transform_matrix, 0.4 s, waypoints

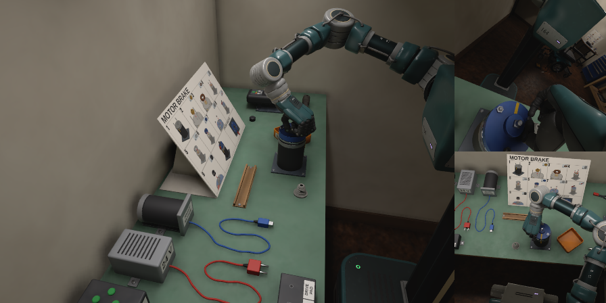R 445 -10 140, 0 -1 -100, -98 21 0, 0, tips 17 36 106, 20 56 108, 6 43 69, -10 41 61, -21 40 55. Base. Camera 422 813 682, 24 -77 -59, -96 -26 -4
matrix: -0.211 -0.977 0.001 0.445 -0.977 0.211 -0.013 -0.010 0.012 -0.003 -1.000 0.140; gripper: 0.000; thumb: 0.017 0.036 0.106; index: 0.020 0.056 0.108; middle: 0.006 0.043 0.069; ring: -0.010 0.041 0.061; little: -0.021 0.040 0.055
base: 0.000 0.000 0.000

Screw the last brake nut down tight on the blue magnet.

matrix: 0.039 -0.999 0.002 0.445 -0.999 -0.039 -0.008 -0.010 0.008 -0.002 -1.000 0.140; gripper: 0.003; thumb: 0.017 0.032 0.106; index: 0.018 0.059 0.108; middle: 0.006 0.043 0.070; ring: -0.010 0.041 0.062; little: -0.021 0.039 0.056
